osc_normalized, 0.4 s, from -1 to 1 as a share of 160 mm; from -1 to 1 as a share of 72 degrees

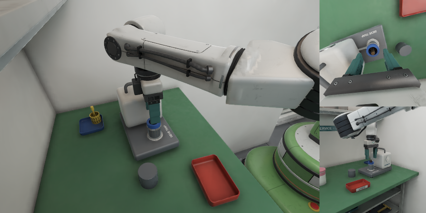R 794 -98 132, 0 0 -100, 7 100 0, 60. Base. Camera 885 316 466, -21 -77 -60, -95 30 -5

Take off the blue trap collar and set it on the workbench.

[0.002, -0.002, -0.159, 0.000, 0.000, 0.000, -0.27, 0.000, 0.000, 0.000]
